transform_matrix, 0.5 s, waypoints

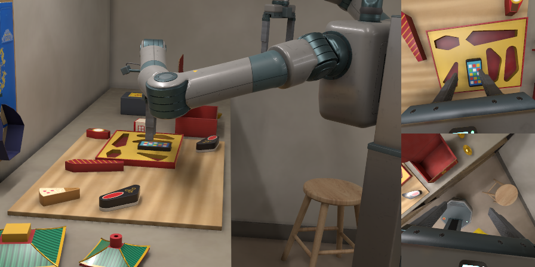R 505 -134 320, 0 0 -100, 0 -100 0, 128. L 490 466 83, 0 0 -100, 72 -69 0, 64. Base. Camera -802 1483 545, 70 -67 -27, -68 -73 5
right matrix: 1.000 0.000 -0.003 0.505 0.000 -1.000 -0.001 -0.134 -0.003 0.001 -1.000 0.320; gripper: 0.128
left matrix: 0.695 0.719 -0.001 0.490 0.719 -0.695 -0.002 0.466 -0.002 0.001 -1.000 0.083; gripper: 0.064
base: 0.000 0.000 0.000

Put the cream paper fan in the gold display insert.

right matrix: 1.000 0.000 -0.003 0.504 0.000 -1.000 -0.001 -0.134 -0.003 0.001 -1.000 0.320
left matrix: 0.522 0.853 -0.001 0.416 0.853 -0.522 -0.004 0.653 -0.004 0.001 -1.000 0.086
